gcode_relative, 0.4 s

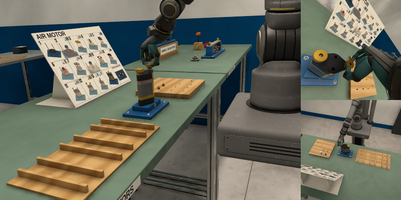R 453 -69 134, 0 0 -100, 89 -45 0, 11, tips 14 23 90, 14 55 92, 6 37 53. Base. Camera 50 783 306, 41 -86 -29, -91 -42 -5

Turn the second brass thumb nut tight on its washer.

G91 G1 X-1.5 Y0.2 Z0.0 A-0.1 B-0.1 C-43.5 S0.0
